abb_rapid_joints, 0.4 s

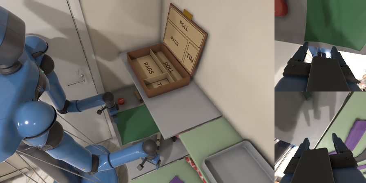R joints 12 7 104 0 -110 -52, 469 -294 74, 2 0 -100, 65 -76 2, 80. L joints -21 -8 119 -1 -109 21, 363 114 63, 3 1 -100, 1 -100 -1, 80. Torso joints 670. Base. Camera 303 -669 1196, 20 63 -75, 93 -36 -5
T_ROB_R: MoveAbsJ [11.5,7.1,103.9,0.2,-109.6,-51.8], vmax, fine, tool0;
T_ROB_R: g_MoveTo 80.0;
T_ROB_L: MoveAbsJ [-20.6,-8.4,118.8,-1.2,-108.9,20.7], vmax, fine, tool0;
T_ROB_L: g_MoveTo 80.0;
Set_torso [669.7];
Set_base [0.0,0.0,0.0];

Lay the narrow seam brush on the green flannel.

T_ROB_R: MoveAbsJ [8.5,8.2,101.6,0.4,-107.6,-52.2], vmax, fine, tool0;
T_ROB_R: g_MoveTo 71.4;
T_ROB_L: MoveAbsJ [-15.2,-4.6,115.7,-1.4,-108.4,-1.3], vmax, fine, tool0;
T_ROB_L: g_MoveTo 71.4;
Set_base [-0.1,0.0,0.0];
